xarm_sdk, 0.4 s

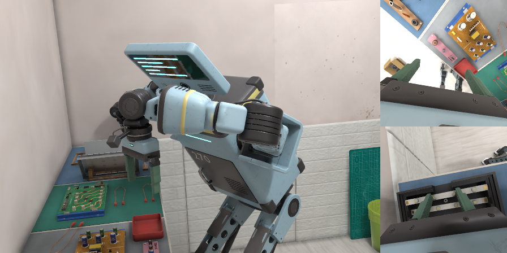R -37 -763 821, -42 20 -89, 46 89 -2, 58. L 526 213 1022, 0 0 -100, 0 -100 0, 110. Base. Camera 1029 1084 1411, -59 -77 -24, -78 62 -6
right.set_servo_cartesian([-37.2, -762.8, 821.2, -178.8, -27.5, 152.2])
right.set_gripper_position(445)
left.set_servo_cartesian([525.7, 212.5, 1022.0, 180.0, 0.0, 0.0])
left.set_gripper_position(850)
base.move(0.0, 0.0, 0.0)

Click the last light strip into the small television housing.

right.set_servo_cartesian([-37.8, -762.7, 809.2, -179.7, -27.5, 152.7])
right.set_gripper_position(418)
left.set_servo_cartesian([525.8, 212.6, 1021.9, 180.0, 0.0, 0.0])
